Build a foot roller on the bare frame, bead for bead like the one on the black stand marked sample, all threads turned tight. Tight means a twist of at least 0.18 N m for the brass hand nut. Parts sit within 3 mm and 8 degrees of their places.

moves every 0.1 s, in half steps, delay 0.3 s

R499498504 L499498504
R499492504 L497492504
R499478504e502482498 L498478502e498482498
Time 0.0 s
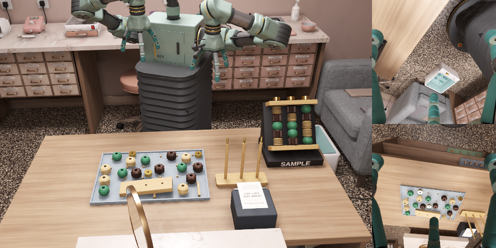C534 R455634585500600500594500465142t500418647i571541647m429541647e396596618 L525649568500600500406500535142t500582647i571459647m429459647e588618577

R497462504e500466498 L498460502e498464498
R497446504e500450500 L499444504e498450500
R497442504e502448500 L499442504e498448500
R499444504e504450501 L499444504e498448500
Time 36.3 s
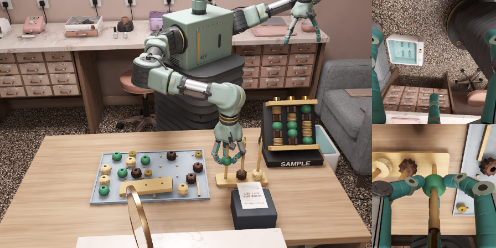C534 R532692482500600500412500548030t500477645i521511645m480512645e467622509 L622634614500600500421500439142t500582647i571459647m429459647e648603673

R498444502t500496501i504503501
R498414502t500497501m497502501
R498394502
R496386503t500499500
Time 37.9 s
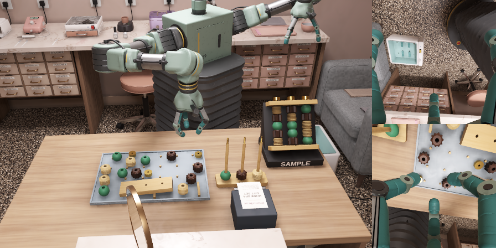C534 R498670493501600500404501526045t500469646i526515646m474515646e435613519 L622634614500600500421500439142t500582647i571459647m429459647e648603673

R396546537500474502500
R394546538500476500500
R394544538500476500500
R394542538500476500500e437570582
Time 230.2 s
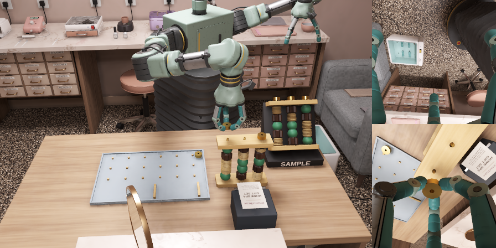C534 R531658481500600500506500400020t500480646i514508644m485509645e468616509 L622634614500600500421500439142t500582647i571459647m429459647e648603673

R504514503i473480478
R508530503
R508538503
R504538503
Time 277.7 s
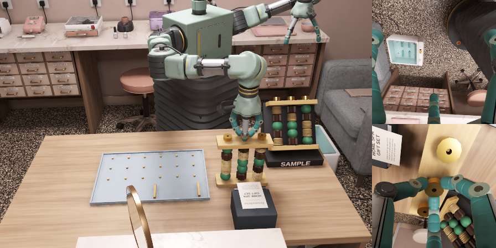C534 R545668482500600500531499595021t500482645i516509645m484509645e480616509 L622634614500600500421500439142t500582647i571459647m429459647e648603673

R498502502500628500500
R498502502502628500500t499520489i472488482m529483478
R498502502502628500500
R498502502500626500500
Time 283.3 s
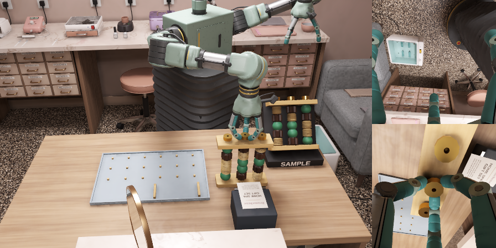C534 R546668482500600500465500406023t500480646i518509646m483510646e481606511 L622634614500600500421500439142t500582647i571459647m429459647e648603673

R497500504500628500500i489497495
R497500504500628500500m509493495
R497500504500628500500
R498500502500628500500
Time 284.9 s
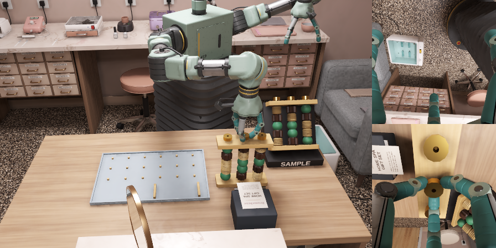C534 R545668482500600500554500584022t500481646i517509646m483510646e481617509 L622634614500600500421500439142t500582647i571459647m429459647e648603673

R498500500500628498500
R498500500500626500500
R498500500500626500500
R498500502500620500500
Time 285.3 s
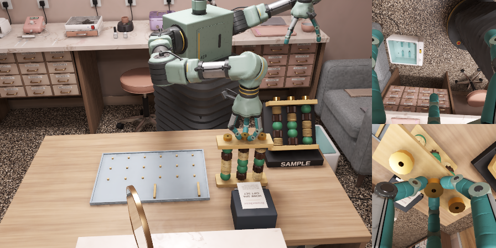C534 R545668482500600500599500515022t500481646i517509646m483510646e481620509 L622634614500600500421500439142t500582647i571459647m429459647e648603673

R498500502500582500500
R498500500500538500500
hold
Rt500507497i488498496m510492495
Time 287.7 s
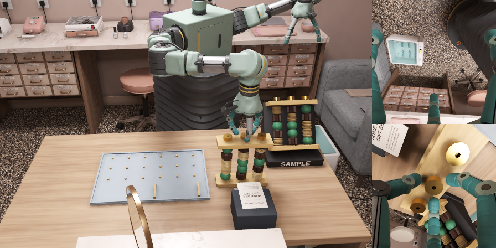C534 R545667482500600500486500599040t500472646i524514646m475514646e481613510 L622634614500600500421500439142t500582647i571459647m429459647e648603673

R498498502500372500500
R498498502500372500500e508498501
R498498502500372498500
R498498502500374498500
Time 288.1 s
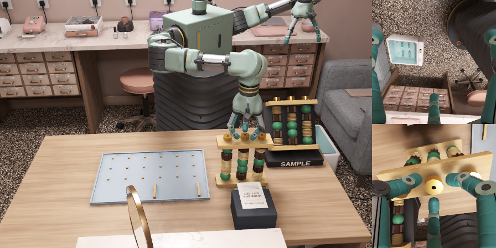C534 R545667482500600500417500556040t500472646i524514646m475514646e480610510 L622634614500600500421500439142t500582647i571459647m429459647e648603673

R498498502498374500500
R499496504498372500500
R498496502500372500500
R498496502500372500500
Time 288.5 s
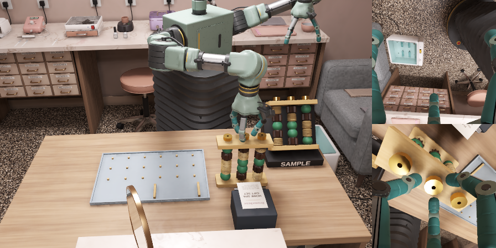C534 R545667482500600500403500476040t500472646i524514646m475514646e480609511 L622634614500600500421500439142t500582647i571459647m429459647e648603673

R498498500500374500500
R498498502500374500500
R498498502500374500500
R498498502500396500500
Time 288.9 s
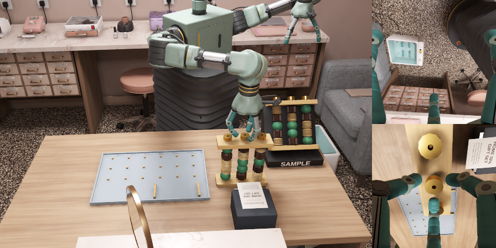C534 R546667482500600500453500412040t500472646i524514646m475514646e481607511 L622634614500600500421500439142t500582647i571459647m429459647e648603673

R498498502500442500500
R498496502500480500500
hold
hold
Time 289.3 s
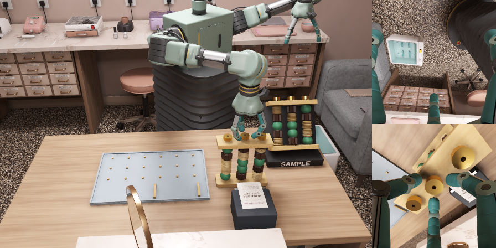C534 R545667482500600500525500403040t500472646i524514646m475514646e481605512 L622634614500600500421500439142t500582647i571459647m429459647e648603673

R500504502500502500500t500504500i497498500m503498500
R499508504500504500500m504498500
R497508504500510500500t500504500i497498500m504498500
R498502502500516500500t500504500i497498500m504498500
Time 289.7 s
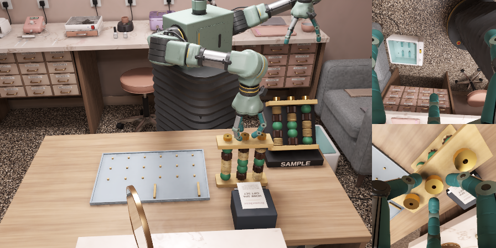C534 R545667482500600500529500404040t500472646i524514646m475514646e481605512 L622634614500600500421500439142t500582647i571459647m429459647e648603673

R498500502500532500500t500504500i497498500m504498500
R498498502500554500500t500504500i496498500m504498500
R498498502500584500500t500503499i496498499m504498498
R498498502500608500500t500511496i487493494m514492493
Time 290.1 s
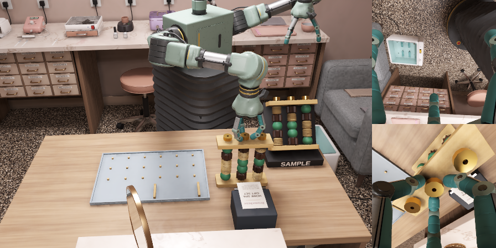C534 R546668482500600500521500402030t500478646i520511646m480511647e481606512 L622634614500600500421500439142t500582647i571459647m429459647e648603673

R498500502500622500500t500517491i478488487m522486486
R498498502498626498500t500516492i480489488m519486488
R498498502498626500500t500513493i482490490m516487490
R498500502500628500500t500512494i484491491m515488491
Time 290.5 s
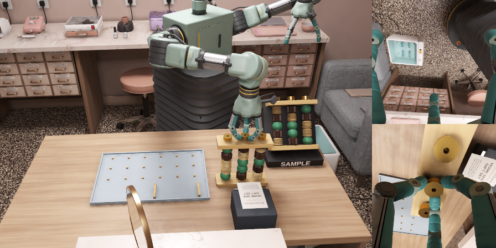C534 R546668482500600501465500406022t500481646i517509646m484511646e481607511 L622634614500600500421500439142t500582647i571459647m429459647e648603673

R498500502500628500500m514488491
R498500502500628500500
R500500502500626500500
R500500502500628500500
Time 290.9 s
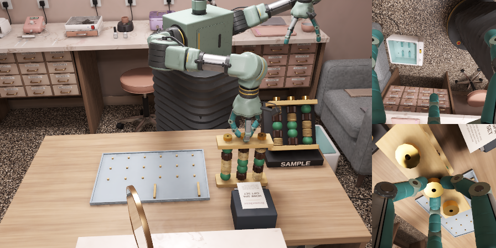C534 R545669482500600500407500464022t500481645i517509645m485511645e481608511 L622634614500600500421500439142t500582647i571459647m429459647e648603673

R500500502500628500500
R498500502500628500500t500513494m514487491e503522496
R498500502500626500500
R500500502500626500500
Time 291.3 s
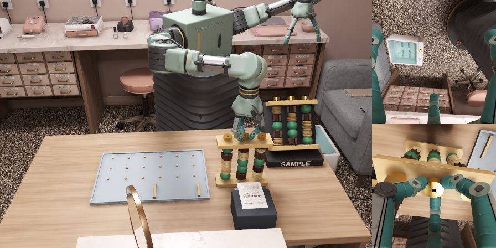C534 R545669482500600500411500545022t500481645i517509645m485511645e481610510 L622634614500600500421500439142t500582647i571459647m429459647e648603673

R500500502500626500500
R498500502500628500500
R498500502500628500500
R500500502500628500500
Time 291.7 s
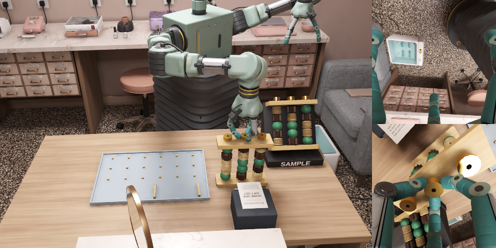C534 R545669482500600500473500596022t500481645i517509645m484511645e480614510 L622634614500600500421500439142t500582647i571459647m429459647e648603673

R498500502500626500500
R498500502500626500500
R498500502500628500500m514486491
R498500502500628500500
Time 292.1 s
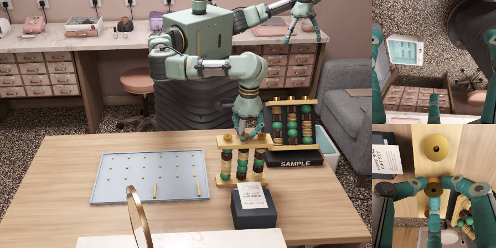C534 R546669482500600500554500584022t500481646i517509645m484510645e480616509 L622634614500600500421500439142t500582647i571459647m429459647e648603673

R498500502500628500500
R498500502500626500500
R498500502500628498500
R498500502500620498500e510530497
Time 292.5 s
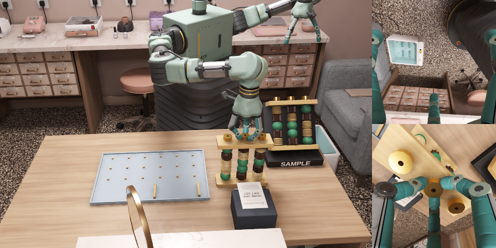C534 R546669482500600500599501517022t500481646i516509645m484510645e481620509 L622634614500600500421500439142t500582647i571459647m429459647e648603673

R496500501500582500500
hold
hold
hold
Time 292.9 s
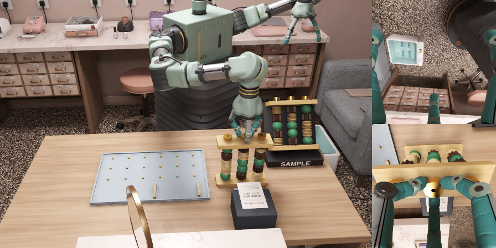C534 R546669482500600500581500441022t500481646i516509645m484510645e481624508 L622634614500600500421500439142t500582647i571459647m429459647e648603673

hold
R498494502500492498500t500507497i492495496m507493496
R498490502500482498500t500499500i499500500m501500500
R498488502500462500500t500499500i501501500m499501500
R496484501500444500500t500498500i502501500m498501500
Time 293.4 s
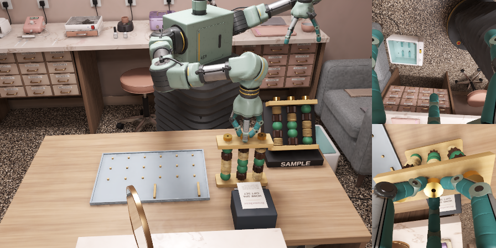C534 R546669482499600500576500435022t500481646i516509645m484510646e482625508 L622634614500600500421500439142t500582647i571459647m429459647e648603673

R498488502500416500500t500497500i503501500m497502500
R498492502500392500500t500494500i505502500m495503500
R498498502500376500500i505502500m495503500
R498498502500374500500t500496500
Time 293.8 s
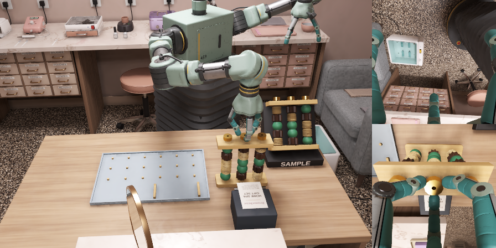C534 R545667482500600500591500458027t500478646i518511646m482511646e482623508 L622634614500600500421500439142t500582647i571459647m429459647e648603673

R498498502500374500500i502501501
R500496502500374500500i502501501
R500496502500372500500t500499501m499500501
R498498502500372500500
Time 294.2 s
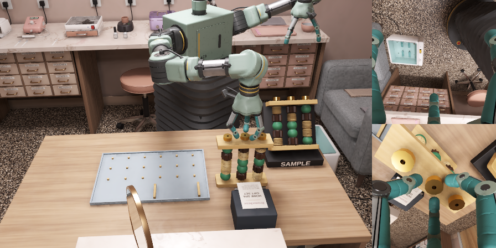C534 R545667482500600500594500535038t500472646i523513646m477514646e481619509 L622634614500600500421500439142t500582647i571459647m429459647e648603673

R498498502500372500500
R497498504500374500500
R498496502500374500500
R498498502500372500500
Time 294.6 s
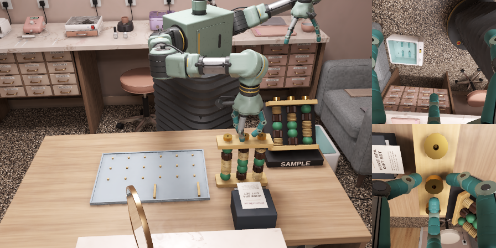C534 R546667482499600500537500593041t500471647i524514647m475514647e481615509 L622634614500600500421500439142t500582647i571459647m429459647e648603673

R498496502500372498500
R498498502500372498500
R498498502498374500500
R498498502498374500500
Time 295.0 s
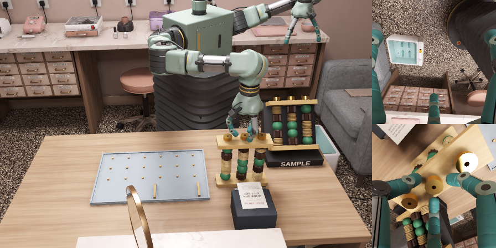C534 R546667482500600500455500589041t500471647i525514647m475514647e481612510 L622634614500600500421500439142t500582647i571459647m429459647e648603673

R499496504500374500500
R498498502500374500500
R498496502500372500500
R498498502500372500500
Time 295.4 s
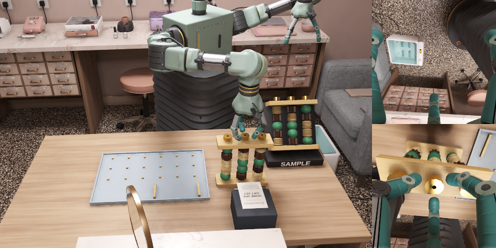C534 R546667482500600500404500527041t500471647i525514647m475514647e481609511 L622634614500600500421500439142t500582647i571459647m429459647e648603673

R498498502500372500500
R498498500500374500500
R498496502500374500500
R498496502500374500500
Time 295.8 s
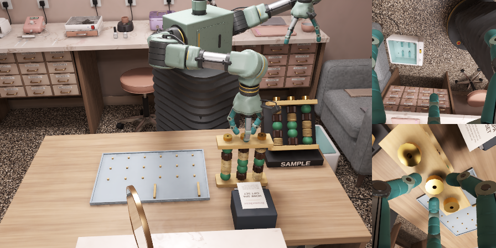C534 R546667482500600500416500446041t500471647i525514647m475514647e481607511 L622634614500600500421500439142t500582647i571459647m429459647e648603673

R498498502500372500500
R498498502500380500500
R498498502500420500500
R498498502500464500500
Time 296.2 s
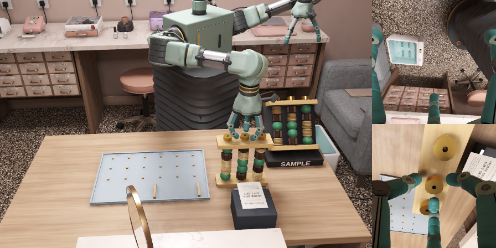C534 R546667482500600500483500401041t500471647i525514647m475514647e481605512 L622634614500600500421500439142t500582647i571459647m429459647e648603673

R498498502
R498496502500498500500
hold
hold
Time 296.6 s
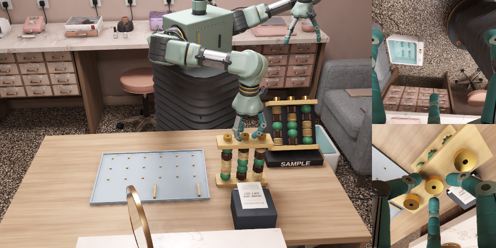C534 R546667482500600500529500404041t500471647i525514647m475514647e481604512 L622634614500600500421500439142t500582647i571459647m429459647e648603673

hold
R498506502500502500500t500506500i495497500m505497500
R498510502500506500500
R498510502500510500500t500506500m505497500
R498502502500516500500
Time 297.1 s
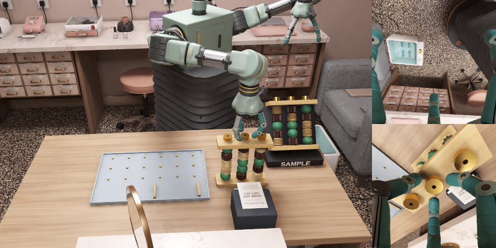C534 R546667482500600500529500404041t500471647i524514647m476514647e482604512 L622634614500600500421500439142t500582647i571459647m429459647e648603673

R498498502500532500500t500508497i491495496m510494496
R498498502500554498500t500502500i497498500m502499500
R498498502500584498500t500505498i494497498m507496497
R498498502500608500500t500510496i488494495m512492494
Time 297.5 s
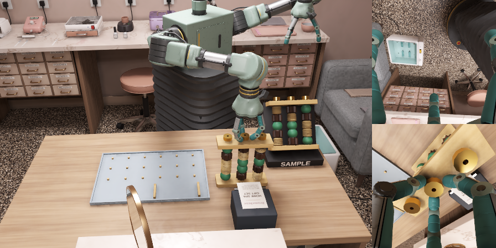C534 R546668482500600500521501402028t500479647i519511647m481511647e482605512 L622634614500600500421500439142t500582647i571459647m429459647e648603673

R497498504500622500500t500512494i487493493m513490492
R499500504500626500500t500509496i490495495m510491494
R500500502500626500500t500508497i491496496m508492495e505520495
R500500502500628500500
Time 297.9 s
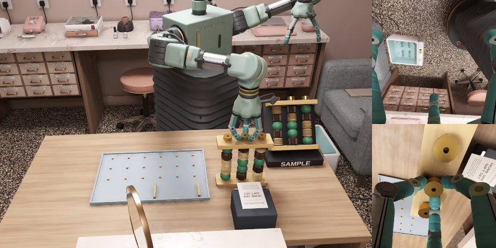C534 R545669482500600500465501406022t500480646i517509646m484511646e481606512 L622634614500600500421500439142t500582647i571459647m429459647e648603673

R498500502500628500500i492495496m508491495
R498500502500628500500
R498500502500626500500
R500500502500626500500t500507497
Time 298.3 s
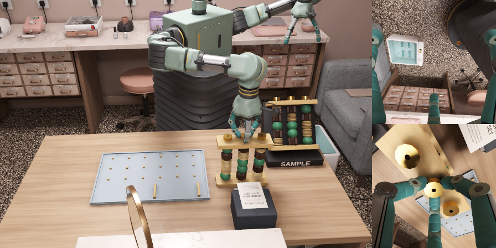C534 R545669482500600500407500463022t500481646i516510646m484511646e481609511 L622634614500600500421500439142t500582647i571459647m429459647e648603673

R500500502500628500500
R500500502500628500500m507491496
R500500502500628500500
R500500502500626500500
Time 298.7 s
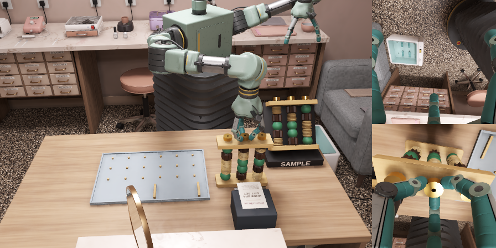C534 R545669482500600500410500544022t500481646i516510646m484510646e480611510 L622634614500600500421500439142t500582647i571459647m429459647e648603673

R498500502500628500500
R498500502500628500500t500508496m508491495
R498500500500628500500
R498500500500626500500t500509496m509491495
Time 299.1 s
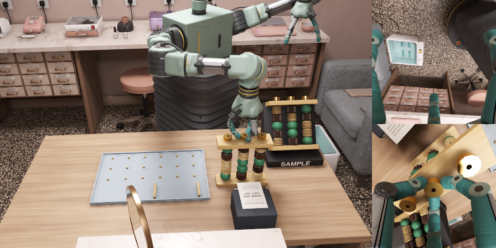C534 R545669482500600500473500596022t500480646i517510646m484510646e480613510 L622634614500600500421500439142t500582647i571459647m429459647e648603673

R498500500500628500500t500511495i489493494m511489493
R498500500500628500500t500512495i487493493m513488492
R498500500500628500500i487492493
R498500502500626500500t500513494
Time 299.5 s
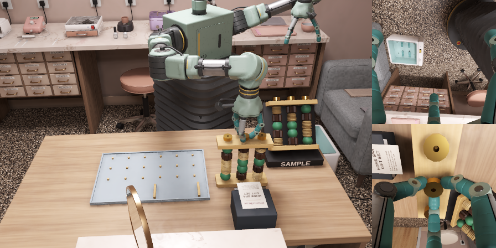C534 R546669482500600500553500585022t500480646i516510646m484510646e480616509 L622634614500600500421500439142t500582647i571459647m429459647e648603673

R498498502500626500500
R496500501500628498500e511530495
R496500501500628498500
R496498501500620500500
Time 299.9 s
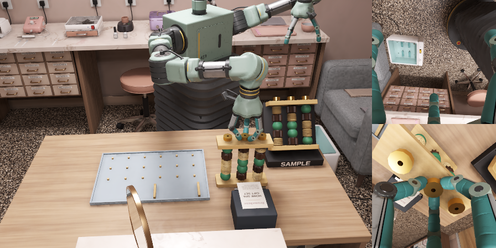C534 R546669482499600500599501517022t500481646i516509645m484510646e481619509 L622634614500600500421500439142t500582647i571459647m429459647e648603673

R498498502500580500500m513487492
R498498502500538500500i487491493
hold
hold
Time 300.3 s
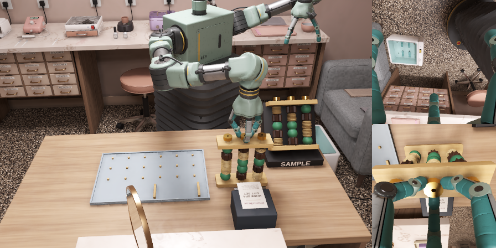C534 R546669482500600500581500441022t500481646i516510645m484510646e482624508 L622634614500600500421500439142t500582647i571459647m429459647e648603673

hold
R496494501500492500500t500507498i493496497m507493497
R496490501500482500500t500501500i499500500m501500500
R498486502500464500500t500499500i501500500m499501500
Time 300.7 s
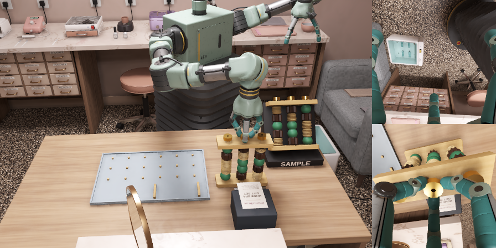C534 R546669482500600500575500434022t500481646i516509645m484509646e482625508 L622634614500600500421500439142t500582647i571459647m429459647e648603673

R498484502500444498500t500497499i502500499m498501499
R497486504500416498500t500496499i503500499m497502499
R498492502500392500500t500494500i505502500m494503500
R498498502500378500500i505503501
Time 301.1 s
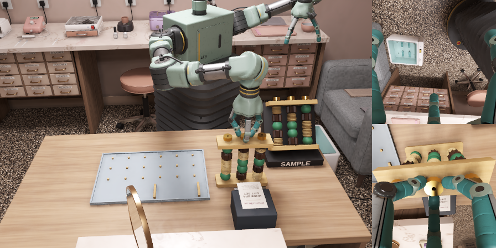C534 R546668482499600500585501447026t500479646i518512646m482510646e482623508 L622634614500600500421500439142t500582647i571459647m429459647e648603673

R498498502500374500500i504502501m496502501
R498498502498372500500
R498496502498372500500t500499500i502501500
R498498502500372500500i501501500
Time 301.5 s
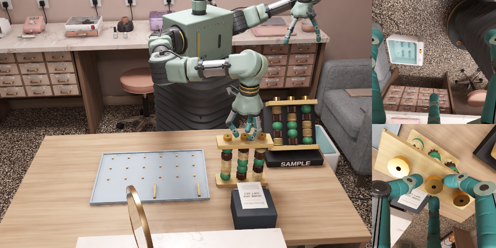C534 R546667482500600500599500515037t500473646i522513646m477513646e481619509 L622634614500600500421500439142t500582647i571459647m429459647e648603673

R498498502500374500500
R498498502500374500500
R500496502500374500500
R500496502500372500500
